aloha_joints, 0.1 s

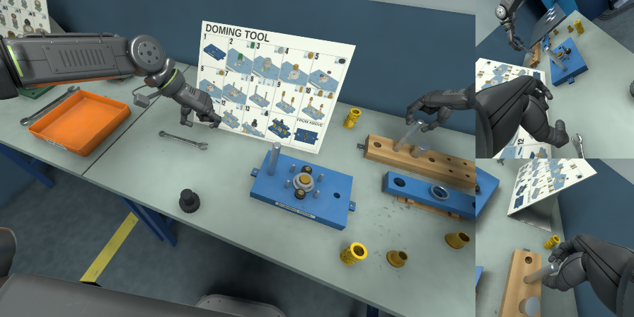R joints 88 57 -94 61 120 -59 -52, 614 -379 134, 0 0 -100, 68 73 0, 23, tips 13 21 105, 20 57 106, 5 57 105, -8 34 56, -18 33 50. L joints 105 50 -117 94 132 -51 -61, 512 169 133, 0 0 -100, -7 100 0, 26, tips 13 -12 90, 13 -66 91, 5 -37 62, -8 -33 55, -18 -33 50. Torso joints 716. Base. Head 9 53. Camera 127 12 547, 59 10 -80, 16 -99 0
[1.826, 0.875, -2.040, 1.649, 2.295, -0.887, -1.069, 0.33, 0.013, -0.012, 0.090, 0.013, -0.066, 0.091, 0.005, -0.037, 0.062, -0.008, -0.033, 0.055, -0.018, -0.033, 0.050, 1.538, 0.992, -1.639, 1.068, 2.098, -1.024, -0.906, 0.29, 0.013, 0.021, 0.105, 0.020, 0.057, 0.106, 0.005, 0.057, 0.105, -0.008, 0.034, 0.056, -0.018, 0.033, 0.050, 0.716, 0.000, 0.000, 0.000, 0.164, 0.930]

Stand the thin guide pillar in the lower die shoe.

[1.826, 0.876, -2.041, 1.650, 2.295, -0.886, -1.068, 0.32, 0.013, -0.013, 0.090, 0.014, -0.066, 0.091, 0.005, -0.037, 0.062, -0.009, -0.033, 0.055, -0.018, -0.033, 0.050, 1.489, 0.988, -1.630, 1.061, 2.104, -0.989, -0.931, 0.18, 0.013, 0.026, 0.105, 0.020, 0.051, 0.106, 0.005, 0.052, 0.105, -0.008, 0.034, 0.056, -0.018, 0.033, 0.050, 0.716, 0.000, 0.000, 0.000, 0.164, 0.929]
